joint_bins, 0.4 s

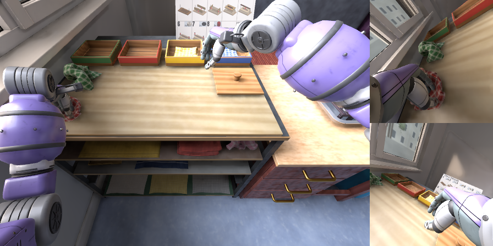R joints 101 37 -57 97 48 -57 45, 667 -67 178, 24 32 -92, 93 21 31, 20, tips 15 29 125, 21 65 125, 4 64 125, -13 65 122. L joints 61 20 9 96 -3 -89 16, 589 406 29, -1 11 -99, -86 -51 -5, 20, tips 15 -29 125, 21 -65 126, 4 -64 125, -13 -65 122. Torso joints 299. Base. Head 0 50. Camera 196 0 435, 64 0 -77, 0 -100 0

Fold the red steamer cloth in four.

128 128 128 128 128 128 128 53 128 128 128 128 128 128 128 128 128 128 128 128 130 129 128 132 129 124 127 56 128 128 128 128 128 128 128 128 128 128 128 128 128 128 128 128 128 128
